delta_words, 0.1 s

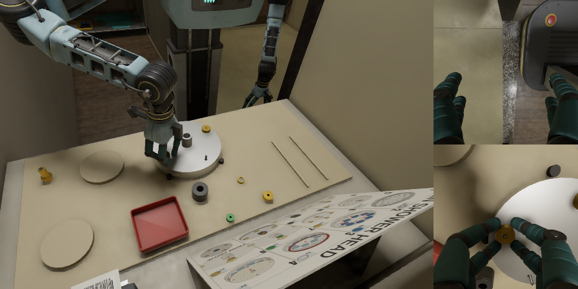R -98 501 427, 0 100 1, 39 -1 92, 12, tips 19 -14 131, 19 14 131, -19 14 131, -19 -14 131. L 274 780 1021, 0 100 0, -91 0 -41, 112, tips 19 66 131, 19 -66 131, -19 -66 131, -19 66 131. Base. Camera 1358, 6 73 68, 100 -8 0

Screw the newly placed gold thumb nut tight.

R left 1 up 1 tipnear 1 ccw 37t500499500i500500500m500501500r500500500 B500500500
